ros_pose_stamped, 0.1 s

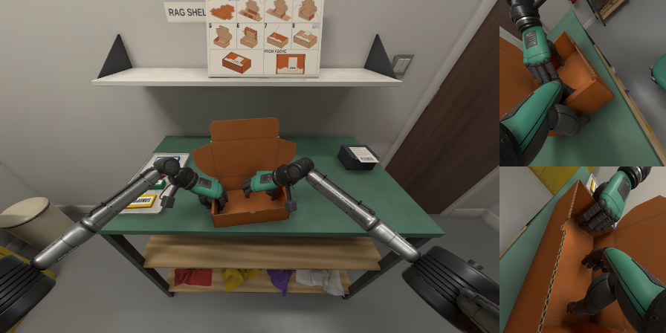R 547 -39 842, 30 -3 -95, 17 99 2, 80, tips 15 0 124, 21 94 125, 4 95 125, -12 95 122, -27 95 107. L 500 123 837, 6 0 -100, -10 99 -1, 3, tips 16 -41 122, 21 -59 124, 4 -59 124, -12 -59 120, -27 -61 109. Base. Head 0 33. Camera 137 0 1321, 77 0 -63, 0 -100 0
right_pose: {position: {x: 0.5474, y: -0.0390, z: 0.8421}, orientation: {x: 0.085, y: 0.984, z: -0.002, w: 0.154}}
right_gripper: {position: 0.0797}
right_thumb: {thumb_x: 0.0147, thumb_y: -0.0004, thumb_z: 0.1240}
right_index: {index_x: 0.0209, index_y: 0.0940, index_z: 0.1251}
right_middle: {middle_x: 0.0042, middle_y: 0.0945, middle_z: 0.1249}
right_ring: {ring_x: -0.0123, ring_y: 0.0953, ring_z: 0.1215}
right_little: {little_x: -0.0275, little_y: 0.0948, little_z: 0.1071}
left_pose: {position: {x: 0.4999, y: 0.1226, z: 0.8366}, orientation: {x: -0.050, y: 0.998, z: -0.002, w: 0.032}}
left_gripper: {position: 0.0032}
left_thumb: {thumb_x: 0.0160, thumb_y: -0.0410, thumb_z: 0.1225}
left_index: {index_x: 0.0207, index_y: -0.0592, index_z: 0.1238}
left_middle: {middle_x: 0.0037, middle_y: -0.0592, middle_z: 0.1243}
left_ring: {ring_x: -0.0122, ring_y: -0.0592, ring_z: 0.1200}
left_little: {little_x: -0.0267, little_y: -0.0613, little_z: 0.1089}
base: {forward: 0.0000, left: 0.0000, turn_left: 0.000}
head: {pan: 0.000, tilt: 0.574}

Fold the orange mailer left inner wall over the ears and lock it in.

right_pose: {position: {x: 0.5816, y: -0.0311, z: 0.8427}, orientation: {x: 0.098, y: 0.983, z: -0.004, w: 0.153}}
right_gripper: {position: 0.0792}
right_thumb: {thumb_x: 0.0145, thumb_y: -0.0001, thumb_z: 0.1240}
right_index: {index_x: 0.0204, index_y: 0.0931, index_z: 0.1253}
right_middle: {middle_x: 0.0042, middle_y: 0.0947, middle_z: 0.1249}
right_ring: {ring_x: -0.0123, ring_y: 0.0953, ring_z: 0.1216}
right_little: {little_x: -0.0278, little_y: 0.0960, little_z: 0.1070}
left_pose: {position: {x: 0.5402, y: 0.1328, z: 0.8352}, orientation: {x: -0.037, y: 0.999, z: 0.001, w: 0.036}}
left_gripper: {position: 0.0000}
left_thumb: {thumb_x: 0.0180, thumb_y: -0.0720, thumb_z: 0.1055}
left_index: {index_x: 0.0200, index_y: -0.0436, index_z: 0.1178}
left_middle: {middle_x: 0.0045, middle_y: -0.0500, middle_z: 0.1201}
left_ring: {ring_x: -0.0118, ring_y: -0.0549, ring_z: 0.1182}
left_little: {little_x: -0.0277, little_y: -0.0603, little_z: 0.1089}
base: {forward: -0.0001, left: 0.0001, turn_left: 0.000}
